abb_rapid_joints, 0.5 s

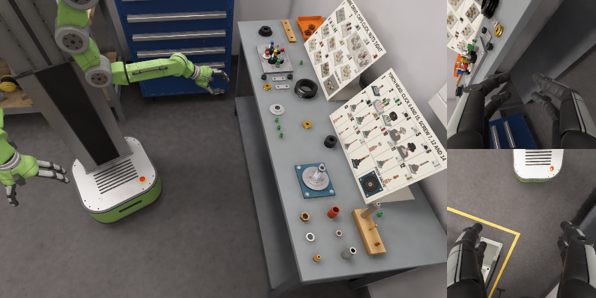R joints -6 -39 95 56 121 147 36, 430 -160 966, 0 0 -100, 0 100 0, 126, tips 18 -74 147, 18 74 147, -18 74 147, -18 -74 147. L joints 77 -27 24 92 15 -44 38, 195 636 814, 22 75 -62, 35 -66 -67, 36, tips 19 26 147, 18 -26 147, -18 -26 147, -18 26 147. Torso joints 745. Base. Camera 1034 109 1761, -46 30 -83, 52 86 2
T_ROB_R: MoveAbsJ [-5.8,-38.6,94.8,55.9,120.8,147.1,36.4], vmax, fine, tool0;
T_ROB_R: g_MoveTo 126.1;
T_ROB_R: Set_thumb [18.4,-73.8,146.7];
T_ROB_R: Set_index [18.4,73.7,146.7];
T_ROB_R: Set_middle [-18.4,73.7,146.7];
T_ROB_R: Set_ring [-18.4,-73.7,146.7];
T_ROB_L: MoveAbsJ [76.8,-26.8,23.8,92.1,15.3,-43.8,37.7], vmax, fine, tool0;
T_ROB_L: g_MoveTo 36.0;
T_ROB_L: Set_thumb [18.5,25.9,147.0];
T_ROB_L: Set_index [18.4,-26.1,146.8];
T_ROB_L: Set_middle [-18.4,-25.9,146.6];
T_ROB_L: Set_ring [-18.4,25.9,146.7];
Set_torso [744.6];
Set_base [0.0,0.0,0.0];

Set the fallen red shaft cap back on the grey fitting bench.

T_ROB_R: Set_index [18.4,73.6,146.7];
T_ROB_R: Set_middle [-18.4,73.6,146.7];
T_ROB_R: Set_ring [-18.4,-73.6,146.7];
T_ROB_L: MoveAbsJ [74.4,-14.3,13.8,73.7,7.6,-6.2,60.6], vmax, fine, tool0;
T_ROB_L: g_MoveTo 35.9;
T_ROB_L: Set_middle [-18.4,-26.0,146.5];
T_ROB_L: Set_ring [-18.4,25.9,146.6];
Set_base [0.0,-0.1,0.0];
